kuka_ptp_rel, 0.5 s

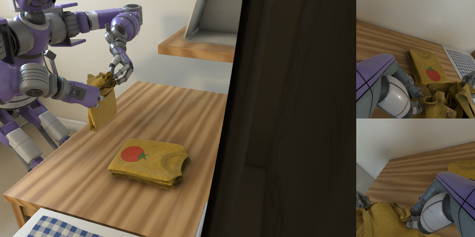R joints 118 75 -86 112 129 -46 30, 466 -149 187, -36 77 -52, 93 28 -22, 0, tips 17 40 125, 22 51 126, 8 51 126, -13 48 122. L joints 131 59 -101 139 50 -38 130, 439 1 187, -8 -85 -52, -97 -5 23, 0, tips 11 -37 124, 21 -49 125, 5 -53 127, -12 -48 122. Torso joints 325. Base. Camera 1040 -844 592, -32 81 -49, 92 39 3

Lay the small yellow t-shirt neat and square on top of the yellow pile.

R: PTP_REL {A1 0.03, A2 0.00, A3 0.00, A4 0.07, A5 -0.07, A6 0.03, A7 0.10}
L: PTP_REL {A1 0.01, A2 0.08, A3 -0.01, A4 0.05, A5 0.01, A6 0.03, A7 -0.03}
L: GRIP(0.3)
SET_base({forward 42.5, left -78.3, turn_left -0.10})
